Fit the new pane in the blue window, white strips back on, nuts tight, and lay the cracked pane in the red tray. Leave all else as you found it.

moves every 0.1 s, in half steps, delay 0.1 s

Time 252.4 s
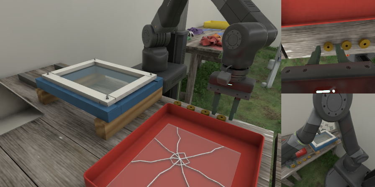C528 R564584363500600500419500558039e549461429

hold
hold
hold
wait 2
R500496502
hold
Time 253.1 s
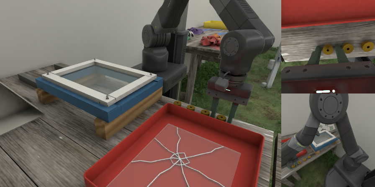C528 R563587363500600500419500558039e550463428

hold
hold
R498498502500500502461
hold
R500500502
hold
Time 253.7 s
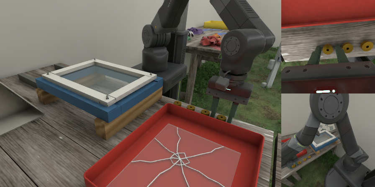C528 R563586363499600500419499558035e550462428

hold
hold
R500482502
R500454502
R500418500
R500388502
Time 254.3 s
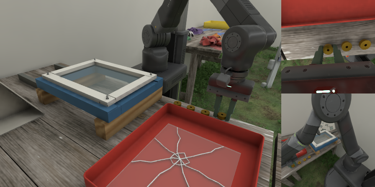C528 R563582363499600500419499558025e549461430

R490380508500480500500
R472390519500448500500
R456418526500422500500
R447454533500406500500
R443482534502396500500
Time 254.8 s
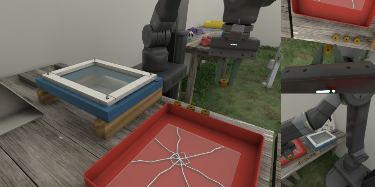C528 R558555366500600499404500528025e540449445

R443492534502394502500
R443496534500394502500
R442498536500394500500
R442500536500394500500
R442500536500394502500
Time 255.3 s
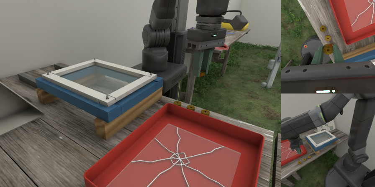C528 R543552375500600500423500436025e533444453

R444498536500392502500
R445498534500392500500
R443498534500394500500
R442498536500394502500
R442498536500394502500
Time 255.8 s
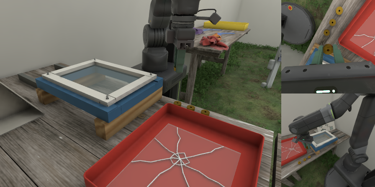C528 R528553384500600500511500401025e526441460

R442498536500394500500
R443500534502394500500
R445500534500396502500
R456510528500414502500
R470526519500444500500
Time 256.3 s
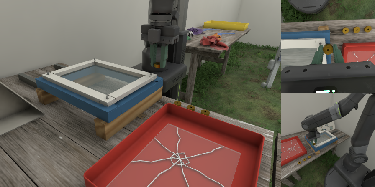C528 R513553393500600500589500454025e521439467

R484528509500470500500
R495514505500488500500
hold
hold
hold
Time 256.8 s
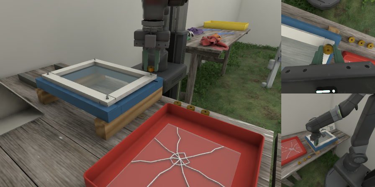C528 R509557396500600500598500480025e520439466

R498504500
R498506500
R500508502
R500508502
R500506502
R500506502500508500500
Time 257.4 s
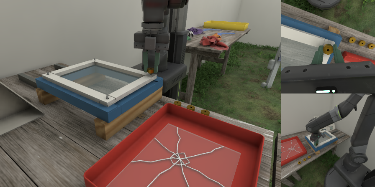C528 R509559396500600500598500480025e521439464

R500502502500548500500
R500500502500594500500
R500502502500616500500
R500502502500618500500
R500500502500618500500
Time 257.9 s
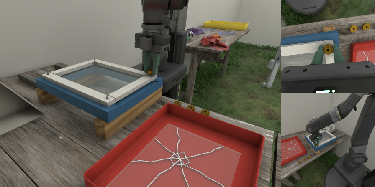C528 R509560395500600500572500430025e521439464

R500500502500620500500
R500500502500620500500
R500500502500618500500
R500502502500618500500
R500502502500620500500
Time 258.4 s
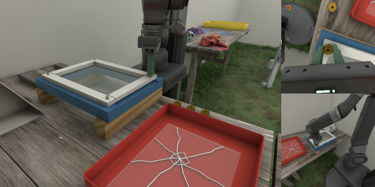C528 R509560395500600500470500405025e521439464

R500500502498620500500
R500500502498620500500
R500500502500620500500
R500500502500618500500
R500500502498618500500
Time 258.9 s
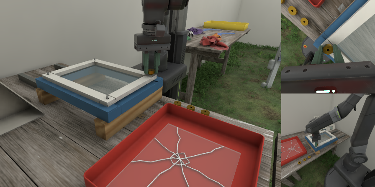C528 R509560395500600500401500485025e521440464

R500502502498620500500
R500500502498620500500
R500500502500620500500
R500500502500620500500
R500500502498618500500
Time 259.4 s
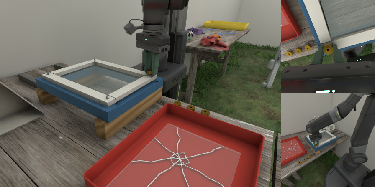C528 R509560395500600500442500582025e521440463

R500500502498618500500
R500500502500620500500
R500502502500620500500
R500502502498620500500
R500500502498618500500
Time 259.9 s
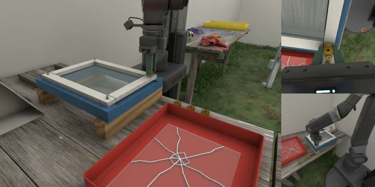C528 R509560395500600500547500588025e521440463

R500500502500610500500
R500500502500570500500
R500500502500526502500
hold
hold
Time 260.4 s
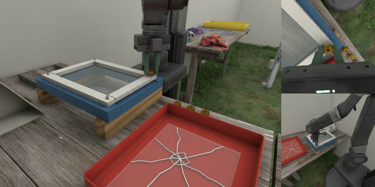C528 R509560395500600500595500532025e521440464

R498502502500500500510
R498502502500500500509
hold
hold
hold
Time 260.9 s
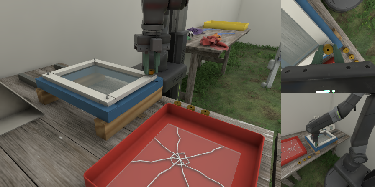C528 R509560396500600500595500532034e521440463

hold
R500498502500492500500
R500498502500450500500
R500498500500406500500
R500498500500384500500
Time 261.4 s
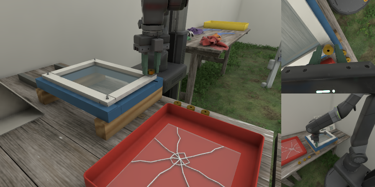C528 R508560396500600500584500554034e521440463

R500500502500380500500
R500500502500380500500
R500500502500380500500
R500498502500380500500
R500498502500380500500
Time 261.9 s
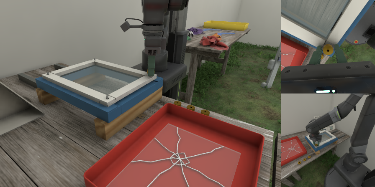C528 R509560396500600500488500599034e521440463

R500500500500380500500
R500500500500380500500
R500498502500380500500
R500498502500380500500
R500500502500380500500
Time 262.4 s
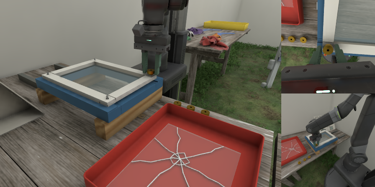C528 R509560396500600500406500533034e521439464

R500500502500380500500
R498500502500380500500
R498498502500380502500
R500498500500380502500
R502500500500380500500
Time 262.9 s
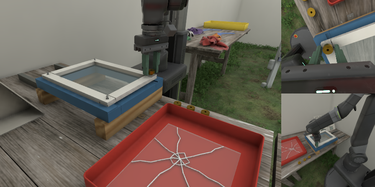C528 R508560396500600500429499430034e521439464

R500500502500380500500
R498500502500380500500
R500498502500380500500
R500498502500382502500
R500498502500380502500
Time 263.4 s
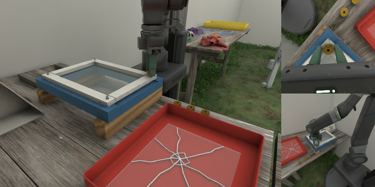C528 R509560396500600500532500405034e521440463

R500500502500388500500
R500500500500430500500
R500500500500474500500
hold
hold
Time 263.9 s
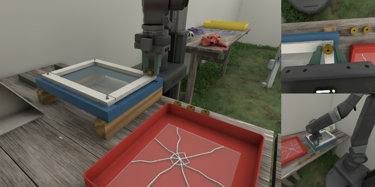C528 R509560395500600500583500444034e521440463

R498498502500502500466
hold
hold
R500500502
hold
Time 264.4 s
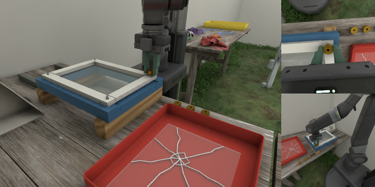C528 R509560395500600500582500443026e521440463

hold
R499500504500508500500
R500500502500548500500
R500500502500594500500
R500500502500616500500
R500500502500620500500
R500500502498620500500
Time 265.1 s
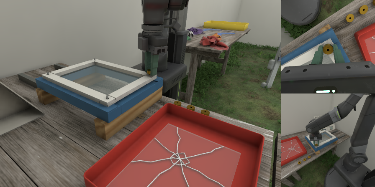C528 R509560395500600500538500408026e521440463

R500500502498620500500
R500500502500620500500
R500500502500620500500
R500500502498620500500
R500500500498620500500
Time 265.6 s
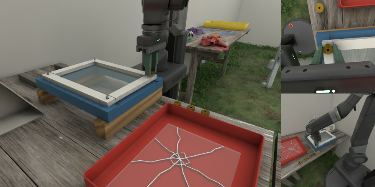C528 R509560396500600500434500425026e521440463

R500500500500620500500
R500500500500620500500
R500500500500620500500
R498500500498620500500
R498500500498620500500
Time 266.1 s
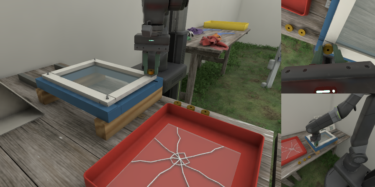C528 R509560396500600500404500526026e521440463

R498500502500620500500
R498500502500620500500
R498500502498620500500
R498500502498620500500
R498500502500620500500
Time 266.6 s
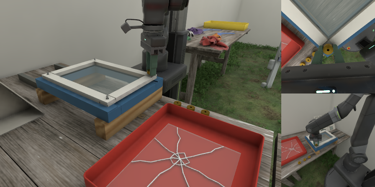C528 R509560396500600500481500598026e521440463

R498500502500622500500
R498500502500622500500
R498500502500620500500
R498500502500612500500
R498500502500570500500
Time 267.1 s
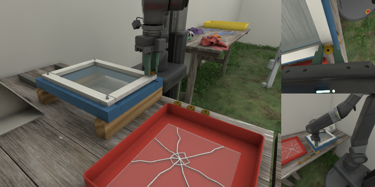C528 R509560395500600500580500560025e521440463

R500500502500526500500
hold
hold
R498500502500500500510
R498500502500500500509
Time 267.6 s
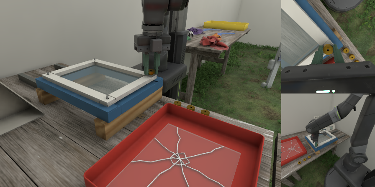C528 R509560395500600500595500532025e521440463

hold
hold
R500498502500490500500
R500498502500450500500
R500500502500406500500
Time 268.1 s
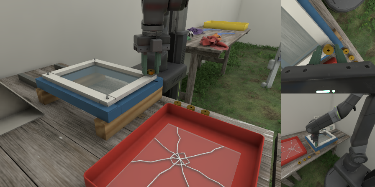C528 R508560396500600500592500538034e521440463

R500500502500384500500
R500500502500380500500
R500498500500380500500
R500498500500380500500
R500498502500380500500
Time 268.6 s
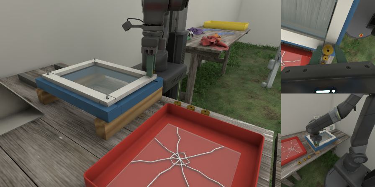C528 R509560395499600500511500599034e521440463

R500500502500380500500
R500500502500380500500
R500500502500380500500
R500498502500380500500
R500498500500380500500
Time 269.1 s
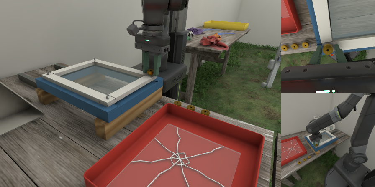C528 R509560396500600500415500553034e521440464

R500500500502380500500
R500500502502380500500
R500500502500380500500
R498498502500380500500
R498498502500380500500
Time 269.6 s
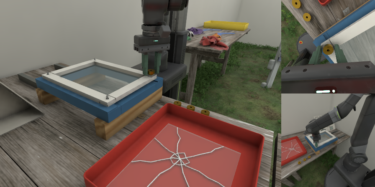C528 R509560396500600500415500447034e521440463

R500500502500380500500
R500500502500380500500
R500500502500380500500
R500498500500380500500
R500498500500380500500
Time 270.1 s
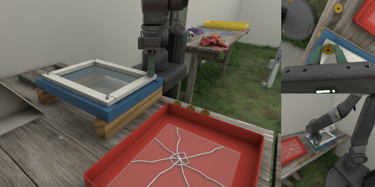C528 R509560396500600500510500400034e521440463

R500500502498380500500
R500500502498388500500
R500498502500430500500
hold
R500500502500496500500
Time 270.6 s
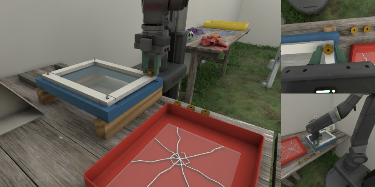C528 R509560396500600500582500443034e521440463

hold
hold
R500498500500502500466
hold
R500500502
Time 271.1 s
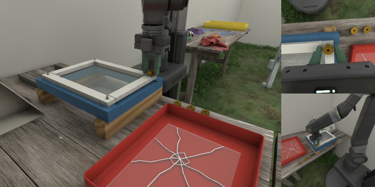C528 R509560395500600500582500443034e521440463

hold
hold
hold
R498500502500508500500
R498500502500548500500
R498500502500594500500
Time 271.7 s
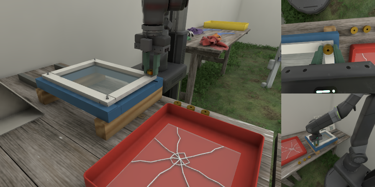C528 R509560396500600500581500442026e521440463

R498500502500616500500
R498500502500620500500
R498500502500620500500
R498500502500620500500
R498500502500620500500
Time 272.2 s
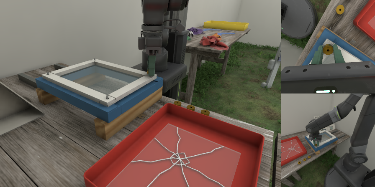C528 R509560395500600500495500400026e521440463

R498500502500620500500
R498500502500620500500
R498500502500620502500
R498500502500620502500
R498500502500620500500
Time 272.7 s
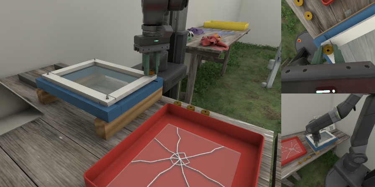C528 R509560395500600500408500461026e521440463

R498500502500620500500
R500500502500620500500
R500500502500620500500
R500500502500620500500
R498500502500620500500
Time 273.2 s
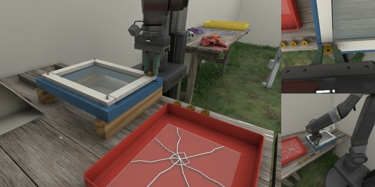C528 R509560395500600500424500565026e521440463

R498500502500620500500
R498500502500620500500
R500500502500620500500
R500500502500620500500
R500500502500620500500
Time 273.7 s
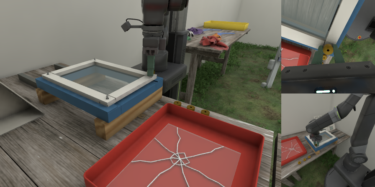C528 R509560395500600500525500597026e521440463

R500500502500620500500
R500500502500612500500
R498500502500572500500
hold
R498500502500504500500
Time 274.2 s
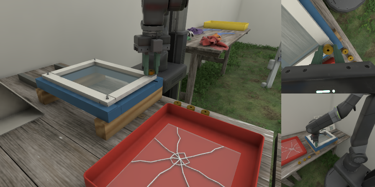C528 R509561395500600500594500534026e521440463

hold
R500500502500500500510
R500500502500500500508
hold
hold
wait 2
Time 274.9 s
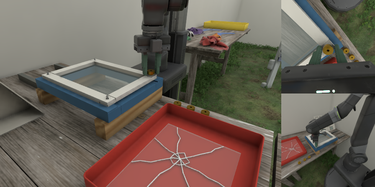C528 R509561396500600500595500532034e521440463

R498498502500492500500
R498498502500450500500
R500498500500406500500
R500500500500384500500
R500500502500380500500
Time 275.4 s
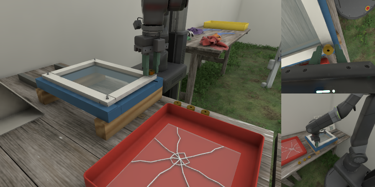C528 R509560395500600500570500571034e521440463

R500500502500380500500
R500498502500380500500
R500498502500380500500
R500498502500380500500
R500500500500380500500
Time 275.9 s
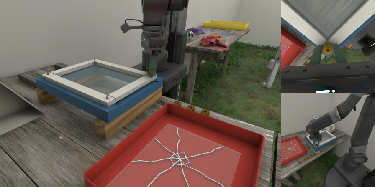C528 R509560396500600500467500594034e521440463

R500500500500380500500
R500500502500380500500
R500498502500380500500
R500498502500380500500
R500500502500380500500
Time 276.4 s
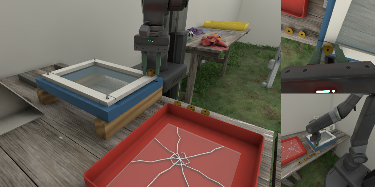C528 R509560396500600500401500512034e521440463

R498500502500380500500
R498500500500380502500
R500498500500380502500
R502498502500380500500
R500498502500380500500
